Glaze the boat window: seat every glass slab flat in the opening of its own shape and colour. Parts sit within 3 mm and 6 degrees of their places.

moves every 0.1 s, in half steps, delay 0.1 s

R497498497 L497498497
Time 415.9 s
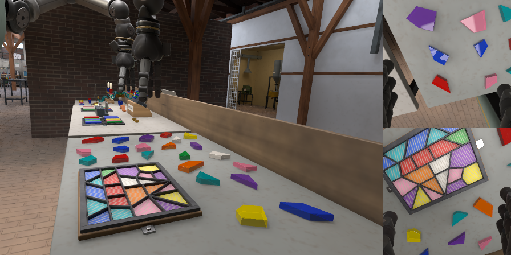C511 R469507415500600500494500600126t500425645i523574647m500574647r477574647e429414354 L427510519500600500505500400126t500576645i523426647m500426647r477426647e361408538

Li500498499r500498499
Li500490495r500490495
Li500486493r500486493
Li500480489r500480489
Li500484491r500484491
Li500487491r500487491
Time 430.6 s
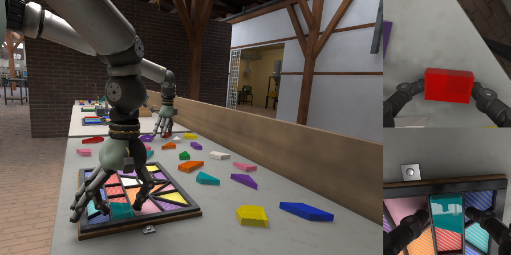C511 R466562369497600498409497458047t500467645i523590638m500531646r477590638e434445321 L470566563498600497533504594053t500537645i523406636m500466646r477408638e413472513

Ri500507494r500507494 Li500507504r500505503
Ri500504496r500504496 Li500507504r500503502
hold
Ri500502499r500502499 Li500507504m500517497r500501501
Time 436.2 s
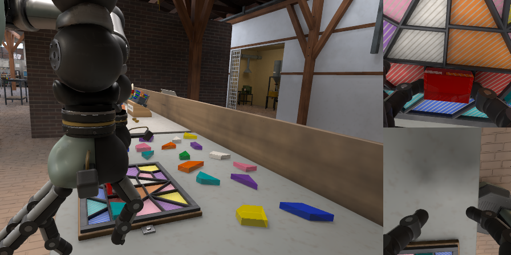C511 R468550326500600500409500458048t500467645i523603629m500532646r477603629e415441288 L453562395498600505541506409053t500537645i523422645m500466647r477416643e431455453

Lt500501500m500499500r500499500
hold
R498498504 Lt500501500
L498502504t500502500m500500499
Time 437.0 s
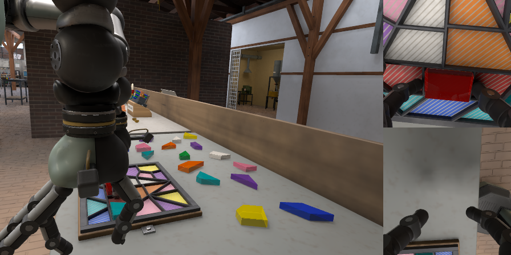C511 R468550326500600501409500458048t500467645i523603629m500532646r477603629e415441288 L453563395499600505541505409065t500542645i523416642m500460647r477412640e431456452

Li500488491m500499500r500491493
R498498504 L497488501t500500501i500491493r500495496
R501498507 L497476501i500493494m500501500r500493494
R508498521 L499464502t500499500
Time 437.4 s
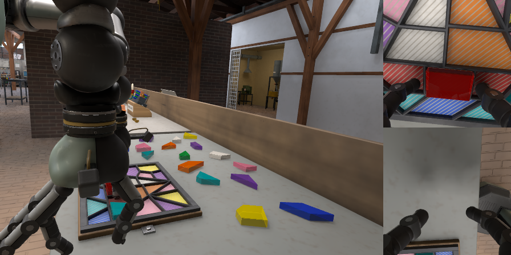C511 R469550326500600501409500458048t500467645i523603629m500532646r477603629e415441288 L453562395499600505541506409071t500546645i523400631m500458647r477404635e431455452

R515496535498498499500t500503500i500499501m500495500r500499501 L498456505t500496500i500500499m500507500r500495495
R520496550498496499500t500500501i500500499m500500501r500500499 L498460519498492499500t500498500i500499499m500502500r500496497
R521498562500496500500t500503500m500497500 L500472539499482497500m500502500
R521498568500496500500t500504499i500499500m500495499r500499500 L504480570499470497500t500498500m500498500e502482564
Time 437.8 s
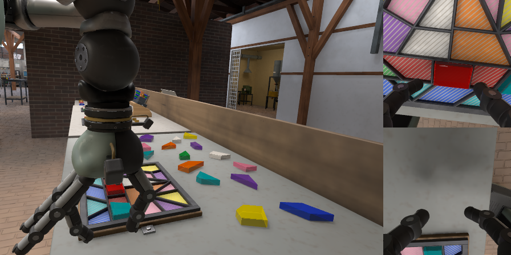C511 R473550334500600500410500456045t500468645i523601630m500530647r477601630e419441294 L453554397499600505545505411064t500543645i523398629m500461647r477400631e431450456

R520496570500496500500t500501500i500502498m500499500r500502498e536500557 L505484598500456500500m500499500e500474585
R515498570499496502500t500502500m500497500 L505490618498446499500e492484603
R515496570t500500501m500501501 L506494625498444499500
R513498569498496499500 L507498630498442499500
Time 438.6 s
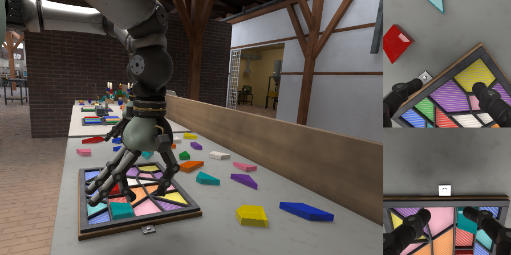C511 R480550365498600499413498451041t500470645i523599632m500528647r477599632e432443317 L457551448498600502595502470064t500542645i523397629m500461647r477397629e424447500

R511498570500496500500 L511498625498442499500e452500575
R509498569500496500500 L512498627500442500500e452504571
R508498567500496500500 L513500626499442502500e455506557
R510500568500496500500 L513502626499442502500
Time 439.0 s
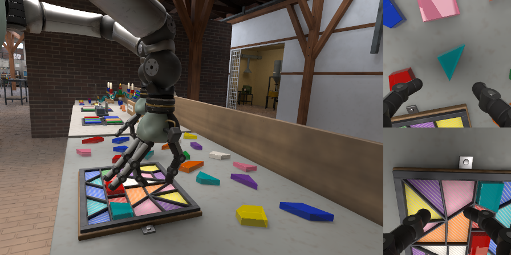C511 R483550381498600499414498448042t500470645i523599632m500529647r477599632e436444331 L460551476498600500599502515064t500542645i523397629m500461647r477397629e412447519

R510504568499496502500 L513504626500442500500
R507506569499496502500 L515506625500442500500
R506506566500496500500 L517506621499444502500
R506506557501496498500 L516504608499450502500
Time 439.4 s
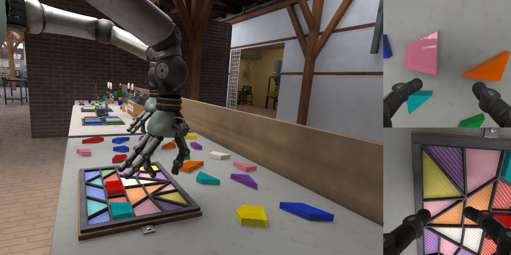C511 R485551396497600498416496446042t500470645i523599632m500529647r477599632e437447348 L464553504498600498583503556064t500542645i523397629m500461647r477397629e402449529

R504506545 L513504586502458501500
R503502528500498500500 L509502554502472501500
R499500513 L505498524500486500500
L501496507
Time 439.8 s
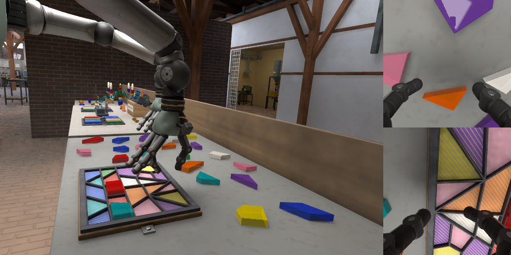C511 R486552406497600498417496444042t500470645i523599632m500529647r477599632e436450360 L467554521497600496564504576064t500542645i523397629m500461647r477397629e400452531

L497498501503498499500
R497498497 L497498497
hold
hold
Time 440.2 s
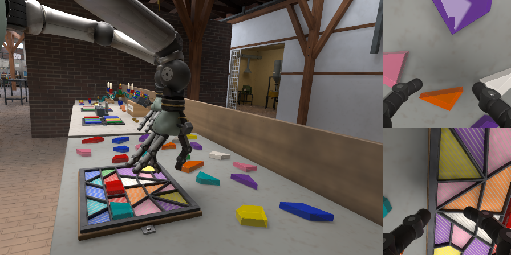C511 R486552406497600498417496444042t500470645i523599632m500529647r477599632e436450361 L467554521498600497563504578064t500542645i523397629m500461647r477397629e400452531

hold
hold
R494500493 L497496492
hold
hold
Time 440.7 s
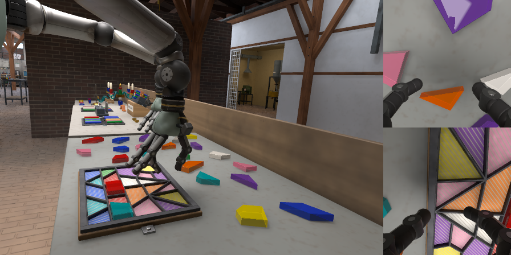C511 R486553406497600498417496444042t500470645i523599632m500529647r477599632e436450361 L467554521498600497563504577064t500542645i523397629m500461647r477397629e400452531

hold
hold
B504500502
B511500506
B518500510
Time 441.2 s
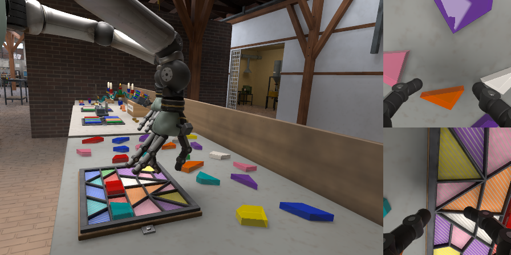C511 R486552406497600498417496444042t500470645i523599632m500529647r477599632e437451361 L467553521498600497563503578064t500542645i523397629m500461647r477397629e401452531

B525500513
B532499517
B538499520
B542500523
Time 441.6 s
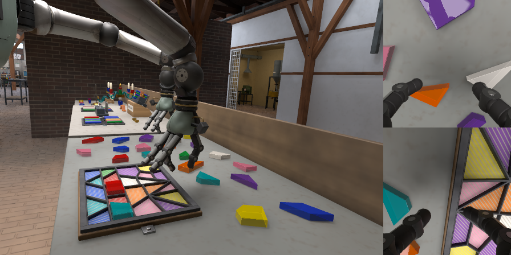C511 R496553412497600498420496441042t500470645i523599632m500529647r477599632e449451366 L473554527498600497560504580064t500542645i523397629m500461647r477397629e406452533

B544500524
B547500525
B549500526
B549501526
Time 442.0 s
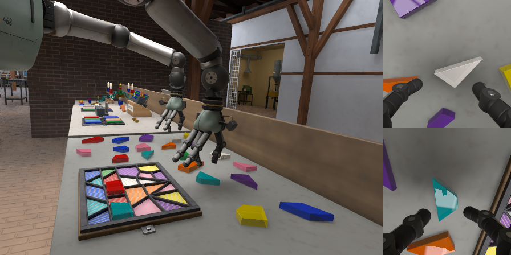C511 R515552426497600498424496435042t500470645i523599632m500529647r477599632e471451376 L483554538498600497554504584064t500542645i523397629m500461647r477397629e416452540

B547500526
B545500524
R495496496 B541500522
B536500520
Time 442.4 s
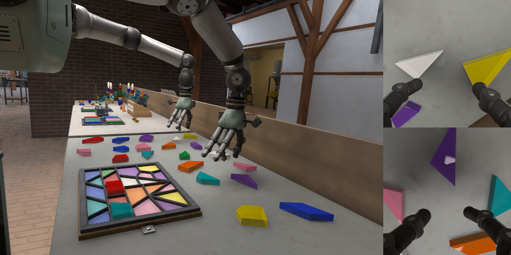C511 R534553442497600497430496429042t500470645i523599632m500529647r477599632e493450388 L493554551498600497547504588064t500542645i523397629m500461647r477397629e426452548

B530500517
B524500513
B518500510
B511499506
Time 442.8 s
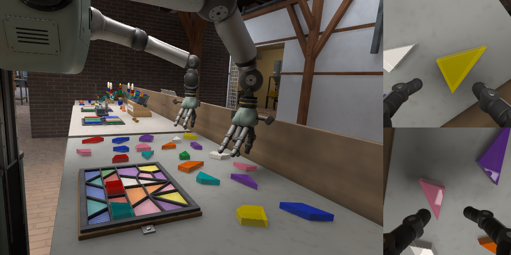C511 R545552453497600497433496426042t500470645i523599632m500529647r477599632e508450397 L499554560498600497543504590064t500542645i523397629m500461647r477397629e431452554

hold
hold
hold
hold
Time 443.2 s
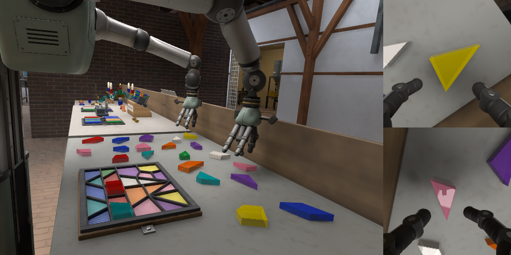C511 R548552455497600497434496425042t500470645i523599632m500529647r477599632e511450399 L500554562498600497542504591064t500542645i523397629m500461647r477397629e433452555

hold
hold
hold
hold
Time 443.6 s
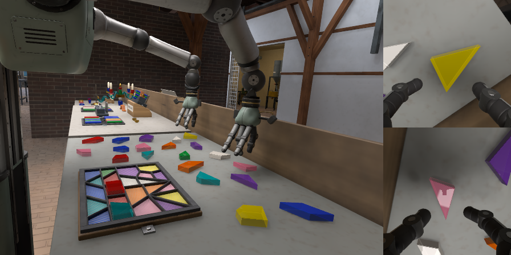C511 R547552455497600497434496425042t500470645i523599632m500529647r477599632e511450399 L500554562498600497542504591064t500542645i523397629m500461647r477397629e433452554

hold
R497508497
R497522497
R496536498
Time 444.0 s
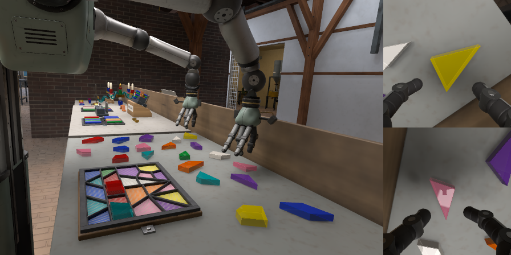C511 R547553455497600497434496425042t500470645i523599632m500529647r477599632e511451399 L500554562498600497542503591064t500542645i523397629m500461647r477397629e433452555

R500542500
R499542497
R497536497t500503500i500504497m500498500r500504497
R497524497t500506500m500494500
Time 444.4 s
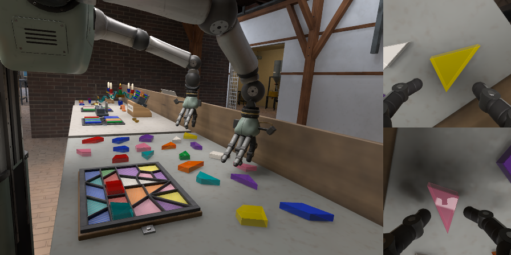C511 R548562455497600497434496425042t500470645i523599632m500529647r477599632e509457402 L500554562498600497542504591064t500542645i523397629m500461647r477397629e433452555

R495512496t500509500m500491500
Rt500508500m500489500
R497500497m500494500
Rt500506500m500495500
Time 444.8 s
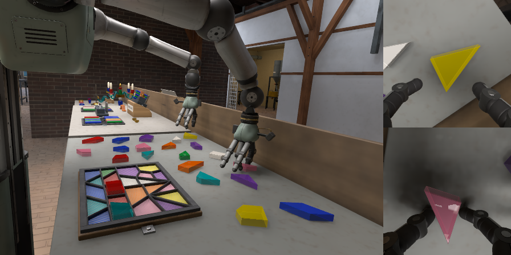C511 R547566455497600497434496425027t500476645i523602629m500521647r477602629e508460403 L500554562498600497542504591064t500542645i523397629m500461647r477397629e433452555

Rt500504499i500499501m500495498r500499501
Rt500508497i500496503m500488495r500496503
Rt500511496i500494505m500483493r500494505
R496498494t500511496i500494505r500494505
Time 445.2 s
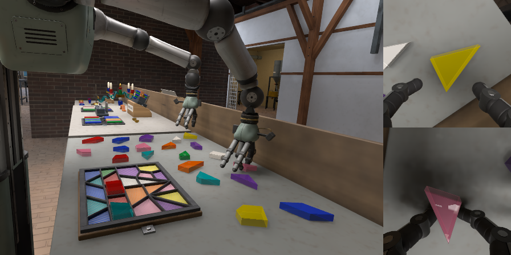C511 R548566456497600497434496425022t500479645i523602630m500519647r477602630e508460403 L500554562498600497542504591064t500542645i523397629m500461647r477397629e433452555

R496486494i500494505m500486495r500494505
R497470497t500509497i500494505m500488496r500494505
R497452497t500505498i500493505m500493498r500493505
R492444492500498500500
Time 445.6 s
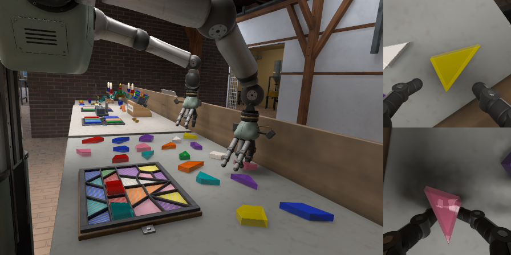C511 R548563455497600497434496425021t500479645i523595636m500518646r477595636e509458402 L500554562498600497542504591064t500542645i523397629m500461647r477397629e433452555

R484450482500490500500t500506498i500498501m500491497r500498501
R467466470500478500500t500508498i500497502m500489497r500497502
R447478453502462501500t500509497i500496503m500487495r500496503
R428484436504450502500t500510497i500495503m500485495r500495503
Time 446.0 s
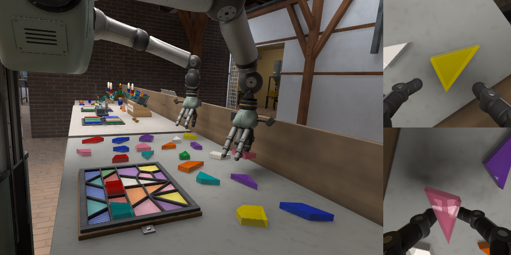C511 R544554452498600497441496420022t500479645i523590639m500518646r477590639e513449394 L500554562498600497542504591064t500542645i523397629m500461647r477397629e433452555

R414488423502440501500t500511496i500498501m500483493r500498501
R406494420501434503500i500501499m500483494r500501499
R404498419501432503500i500499500r500499500
R404500419501432503500i500497501m500484494r500497501e502472435
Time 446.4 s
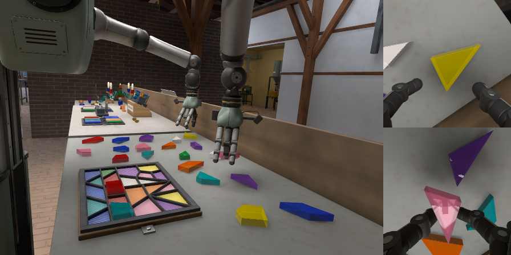C511 R527551437499600498481498402021t500480645i523586642m500518646r477586642e517441374 L500554562498600497542504591064t500542645i523397629m500461647r477397629e433452555

R403504416501430503500e499476443
R404506419501430503500i500496502r500496502e498486449
R403510418501432503500i500495502r500495502e500510441
R407512418502434501500e499524438
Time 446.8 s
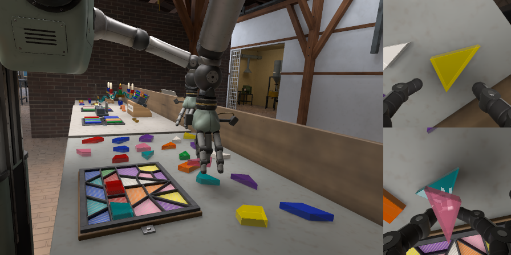C511 R507552419500600498533499406021t500480645i523583643m500518646r477583643e517436361 L500554562498600497542504591064t500542645i523397629m500461647r477397629e433452554

R420510428502442501500e497524453
R433508443500452500500e498532460
R457506464499470502500e498528469
R478502480499484502500e497518486
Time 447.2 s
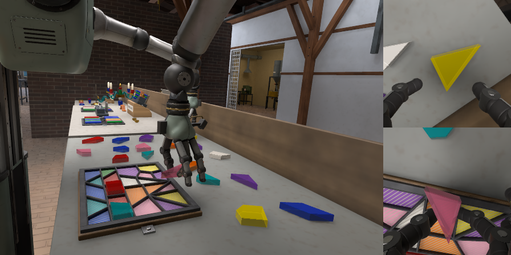C511 R489555404500600499570499429021t500480645i523578645m500518646r477578645e517442349 L500553562498600497542504591064t500542645i523397629m500461647r477397629e433452554

R492500492e499506497
hold
hold
hold
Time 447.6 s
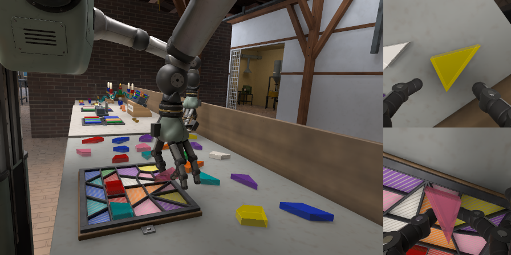C511 R487555402499600499575500434021t500480645i523578645m500518646r477578645e517444347 L500554562498600497542504591064t500542645i523397629m500461647r477397629e433452554

hold
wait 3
R501498498
hold
hold
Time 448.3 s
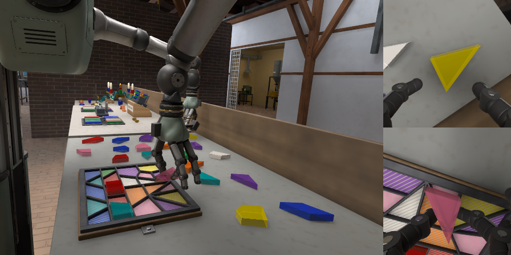C511 R487555402499600499575500434021t500480645i523578645m500518646r477578645e517444347 L500554562498600497542504591064t500542645i523397629m500461647r477397629e433452554

hold
R494508493501500498500 L496508498
R493518490501498498500 L496520498
R493524490 L496532498
R498522495e500530491 L496540498
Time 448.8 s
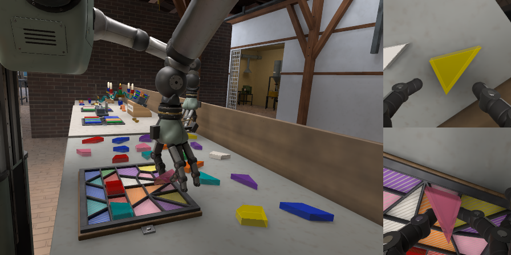C511 R486557401500600499575499434021t500480645i523578645m500518646r477578645e517445347 L500556562498600497542504591064t500542645i523397629m500461647r477397629e433453554

R499518497e500530489 L496542498
R499514497t500508498m500488496e498526490 L498534499t500498500m500502500
R497508497t500503499m500496499 L498522499t500495500m500505500
R496504498t500499500m500501500 L499510497t500492500m500509500
